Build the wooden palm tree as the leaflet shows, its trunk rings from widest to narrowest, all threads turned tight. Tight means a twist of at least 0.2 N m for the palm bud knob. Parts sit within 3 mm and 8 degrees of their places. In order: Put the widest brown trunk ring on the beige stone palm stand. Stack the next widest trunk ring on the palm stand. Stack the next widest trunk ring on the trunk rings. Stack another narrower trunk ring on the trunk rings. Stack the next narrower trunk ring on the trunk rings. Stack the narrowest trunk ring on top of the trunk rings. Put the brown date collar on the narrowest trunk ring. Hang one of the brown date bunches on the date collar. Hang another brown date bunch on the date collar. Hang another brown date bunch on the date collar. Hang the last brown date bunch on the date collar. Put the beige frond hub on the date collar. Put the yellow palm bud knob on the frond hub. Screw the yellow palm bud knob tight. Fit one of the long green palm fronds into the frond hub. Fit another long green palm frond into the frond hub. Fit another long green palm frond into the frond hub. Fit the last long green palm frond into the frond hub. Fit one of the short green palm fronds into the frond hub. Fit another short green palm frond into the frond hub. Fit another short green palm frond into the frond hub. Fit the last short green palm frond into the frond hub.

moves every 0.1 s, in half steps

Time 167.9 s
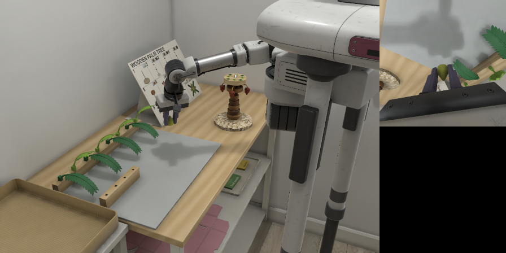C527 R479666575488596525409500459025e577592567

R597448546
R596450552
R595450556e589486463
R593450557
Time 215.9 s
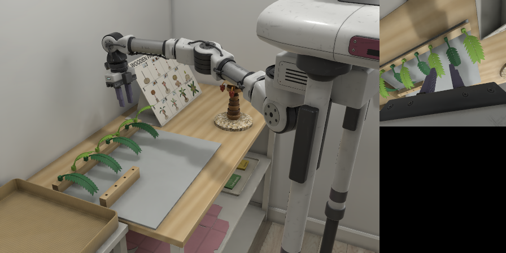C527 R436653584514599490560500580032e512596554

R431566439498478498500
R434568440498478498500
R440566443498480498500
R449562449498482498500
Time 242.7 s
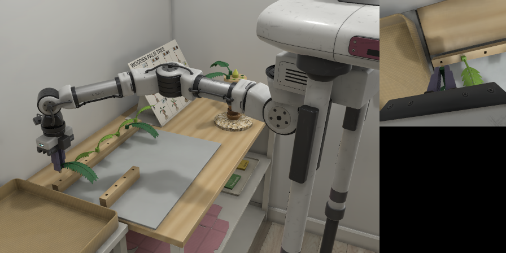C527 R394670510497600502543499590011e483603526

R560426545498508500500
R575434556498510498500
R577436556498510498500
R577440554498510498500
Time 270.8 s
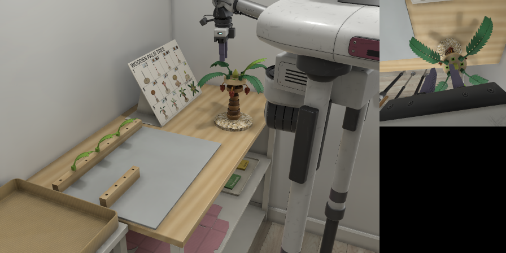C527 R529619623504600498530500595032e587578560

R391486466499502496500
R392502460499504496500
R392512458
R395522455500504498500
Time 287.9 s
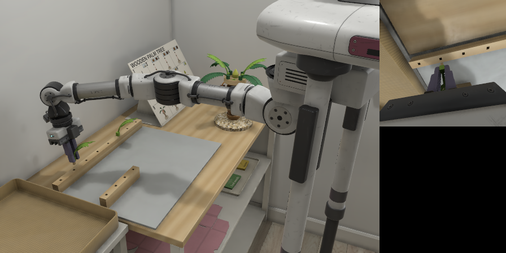C527 R401673524516598493543499590011e483607525

R581432524500520500500
R598440530498524500500
R600442530498526500500
R599444534498526498500
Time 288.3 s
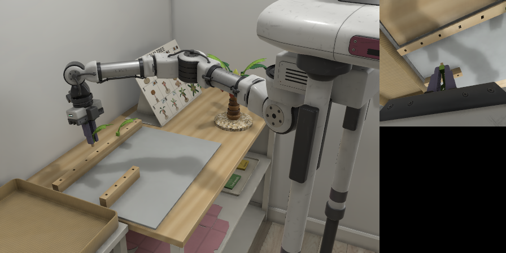C527 R418659529514599491555500583011e501599547

R598448538498526498500
R597450544496526497500
R597452548496526497500
R596454552498526498500
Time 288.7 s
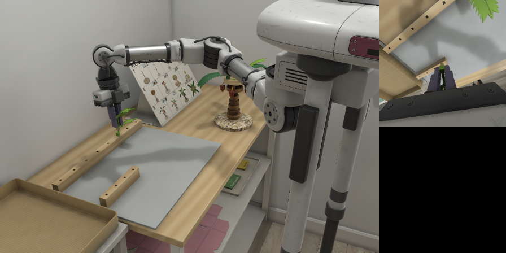C527 R440647538513598487571500570011e522592559

R595456556498526498500
R595456558498526500500
R594458560498524500500
R592458559498524498500
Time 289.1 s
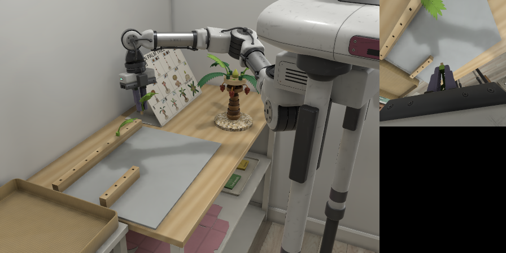C527 R460638549510598485583500556011e543587565

R592460561498524498500
R592460561500526500500e597484503
R591462563500526500500e596490499
R591464565498526498500
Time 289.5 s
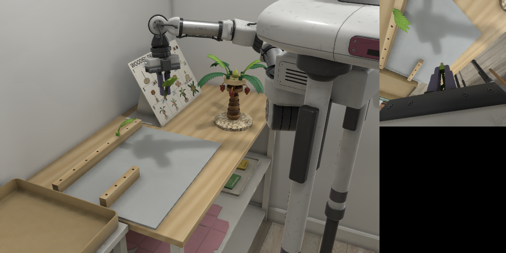C527 R479630562507598483592500540011e564584566

R591468567498524498500
R591472567500524500500
R590476569500526500500
R589482573498528498500
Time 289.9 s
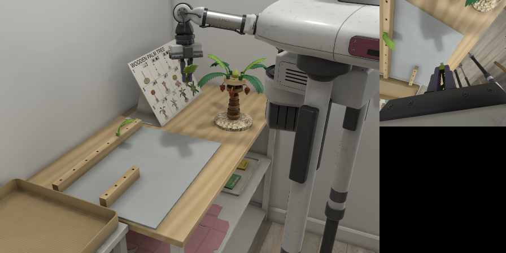C527 R498624575504598481597500523011e581581563

R589488577498526498500
R586496578500526500500
R586502578500528500500
R584508580500528500500
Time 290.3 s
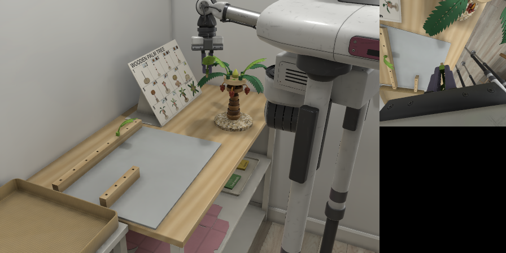C527 R516622591500598479600500503011e592582560

R582516582500526500500e531500488
R577522585500526500500e521492488
R575528584500526498500
R569534581500524498500
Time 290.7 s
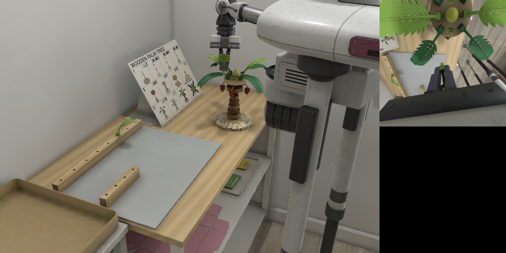C527 R533626608497598479599500484011e597582558

R561536573500522500500
R542530553502518500500
R526520534502510500500
R511508516
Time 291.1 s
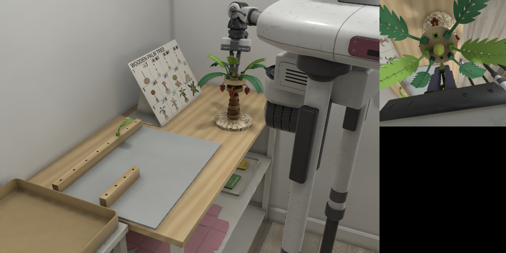C527 R542632620494598480596500472011e597586559

R503502505500502500500
hold
hold
R498500500
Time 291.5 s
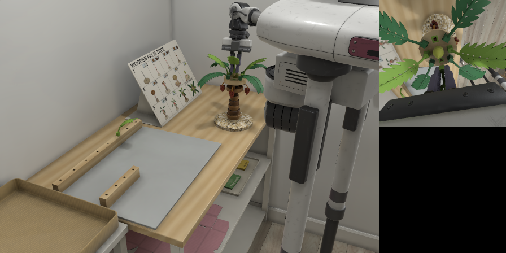C527 R543633620494598480596500471011e597586559

hold
hold
R498500500
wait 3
R500512502500498498500
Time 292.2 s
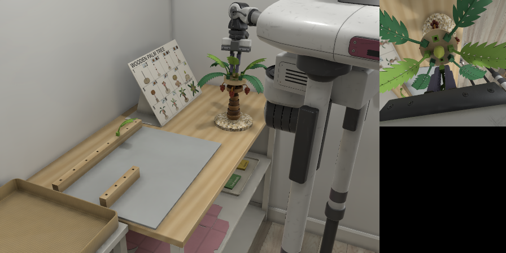C527 R542633620494598480596500471011e597586559

R500522502502498498500
R500522502
R500514502
R500512500
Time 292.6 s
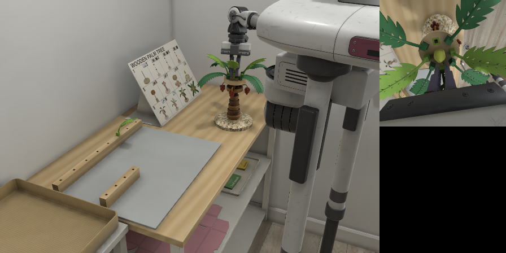C527 R542637621495598481596500472011e597587559

R500512500
hold
hold
R498500500500500500500
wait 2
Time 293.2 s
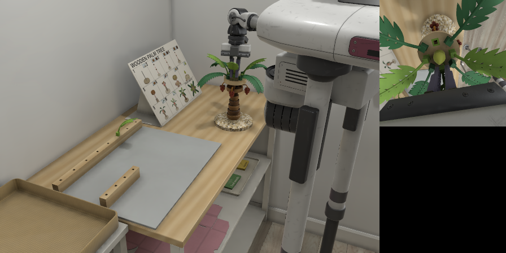C527 R542638621495598481596499472011e597588559

R500506500
R500510500
R500514500
R500512502500500500510
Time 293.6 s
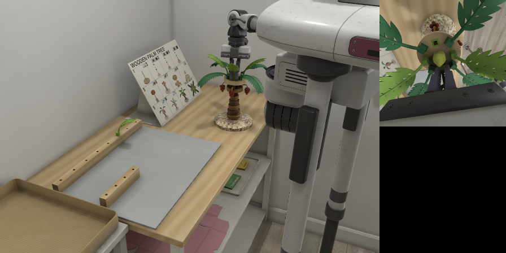C527 R542640621495598481596500472011e598589559

R500508502500500500504
hold
hold
hold
